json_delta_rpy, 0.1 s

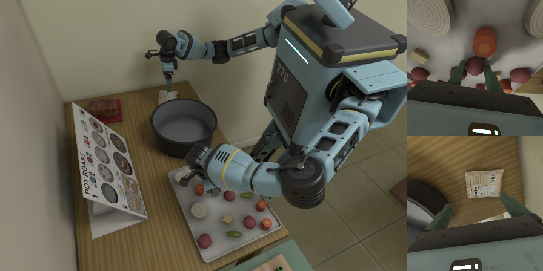R 518 -300 129, 0 0 -100, 0 -100 0, 110. L 394 246 27, -36 -1 -93, 2 -100 0, 44. Base. Camera 591 693 808, -19 -66 -72, -98 19 8

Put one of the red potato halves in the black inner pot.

{"left": {"position": {"x": 0.0, "y": -1.2, "z": 16.4}, "rotation": {"roll": 0.0, "pitch": 0.0, "yaw": 1.0}, "grip": 0.38}}
